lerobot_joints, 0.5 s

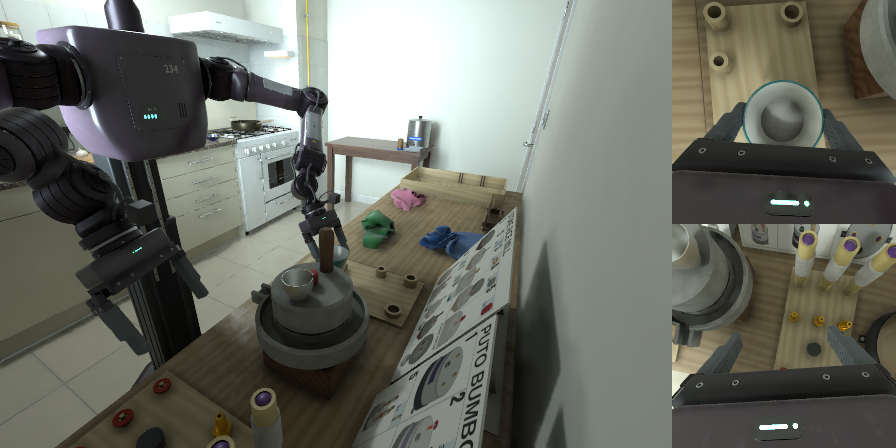R joints 66 77 -79 117 -52 -20 -74, 505 -291 223, 49 13 -87, 26 -97 0, 110. L joints 71 50 -107 105 -30 -38 -65, 515 164 98, 52 -11 -85, -19 -98 0, 95. Torso joints 844. Base. Camera 887 -483 537, -45 79 -42, 87 49 1
{"right_j1.pos": 66.3, "right_j2.pos": 77.5, "right_j3.pos": -78.7, "right_j4.pos": 117.1, "right_j5.pos": -52.2, "right_j6.pos": -20.4, "right_j7.pos": -74.5, "right_grip.pos": 100, "left_j1.pos": 70.8, "left_j2.pos": 50.4, "left_j3.pos": -107.3, "left_j4.pos": 105.3, "left_j5.pos": -30.4, "left_j6.pos": -37.7, "left_j7.pos": -64.9, "left_grip.pos": 86, "t1.pos": 843.9, "forward.pos": 0.0, "left.pos": 0.0, "turn_left.pos": 0.0}

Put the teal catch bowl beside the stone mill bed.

{"right_j1.pos": 66.3, "right_j2.pos": 77.5, "right_j3.pos": -78.7, "right_j4.pos": 117.1, "right_j5.pos": -52.1, "right_j6.pos": -20.4, "right_j7.pos": -74.5, "right_grip.pos": 100, "left_j1.pos": 67.3, "left_j2.pos": 40.0, "left_j3.pos": -108.3, "left_j4.pos": 107.4, "left_j5.pos": -29.6, "left_j6.pos": -43.0, "left_j7.pos": -68.0, "left_grip.pos": 78, "t1.pos": 843.9, "forward.pos": 0.0, "left.pos": 0.1, "turn_left.pos": 0.0}
